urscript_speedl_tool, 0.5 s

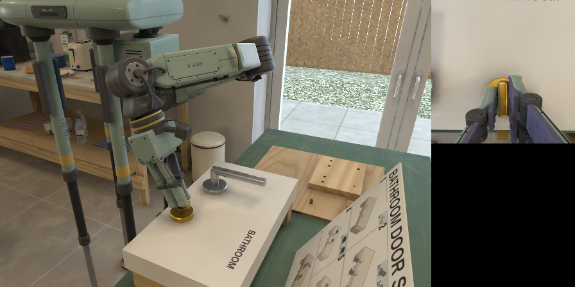R -73 366 540, 34 92 -18, -46 0 -89, 11. Base. Camera 529, 0 42 91, 100 1 0

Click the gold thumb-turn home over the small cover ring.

speedl(in_tool([0.000, 0.000, 0.002, 0.01, 0.00, 0.00]), a=5)
rq_move(205)
set_base([0.000, 0.000, 0.000])
